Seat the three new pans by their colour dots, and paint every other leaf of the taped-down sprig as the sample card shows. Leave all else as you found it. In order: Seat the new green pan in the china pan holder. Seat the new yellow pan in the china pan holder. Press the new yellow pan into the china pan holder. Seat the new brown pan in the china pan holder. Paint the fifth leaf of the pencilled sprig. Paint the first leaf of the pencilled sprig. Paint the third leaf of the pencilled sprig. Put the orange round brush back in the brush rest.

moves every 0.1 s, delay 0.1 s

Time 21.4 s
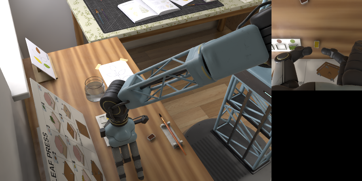C545 R488715385500600498533498406027t500474658i530622660m500524660r470624657e574572364

hold
hold
hold
R499512500500498500500
R499524500500497500500
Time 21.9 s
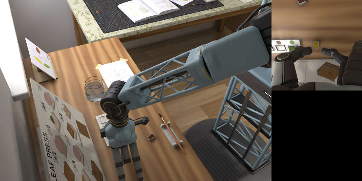C545 R488715385500600498532498405027t500474658i530622660m500524660r470624657e575573364

R499527499
R500520499500499500500
R500510500
hold
hold
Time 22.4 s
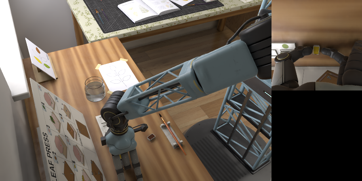C545 R487725385500600499535499406027t500474657i530622660m500524660r470624657e571579362

hold
Rt500499501
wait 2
R500498500t500503500i500503497m500497500
R500495500t500502500i500502498m500497499r500499501
R500495500t500503499i500498502m500495498r500493506
Rt500503499i500495504m500496498
Rt500499500i500504496m500501501r500502498
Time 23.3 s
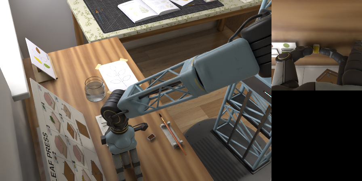C545 R487723385500600499535499406021t500476657i530620662m500520659r470621660e571578363

Rt500501500i500505496m500499500r500503497
Rt500500501i500507494m500500502r500505496
Rt500504501i500503497m500496501
Rt500505501m500496501
Rt500505500m500495500
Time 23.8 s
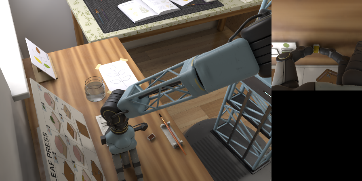C545 R487723385500600499535499406017t500478658i530624657m500518660r470625657e571578363

Rt500504500m500495500
Rt500500499m500498499
Rt500501498i500496504m500495497r500497503
Ri500493506r500493506
R500499501500499500500t500503499i500493506m500495498r500491508
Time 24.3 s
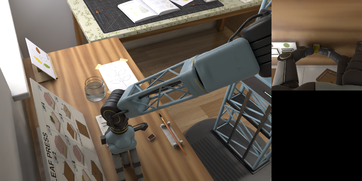C545 R487723384500600499535499406012t500480658i530623658m500515660r470623658e571578363

R500492501499493499500i500492506r500492506
R499483502499485498500i500492506r500493505
R496476508498475497500i500492506r500496503
R492475516498467496500i500492505
R486483528499463495500t500503498i500493505
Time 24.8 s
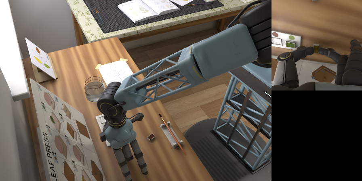C545 R486716387504600497559496419011t500480658i530611668m500515660r470609670e570573367

R482493538500462494500
R479500544500462494500i500495503r500501499
R478502546500461494500i500499500
R478502546501461495500e468504526
R479502545503461495500t500503499i500499500m500496498e473504523
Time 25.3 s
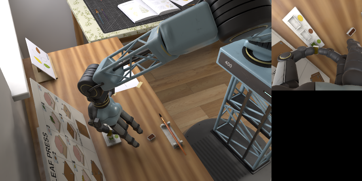C545 R476713408514599504597488477009t500481657i530604672m500513659r470607671e554570380

R479501545503462496500i500497502e478504519
R481502541503464497500i500496502e482504516
R486508530503474498500
R493513517502485499500e492512499
R497510506501494500500e497510494
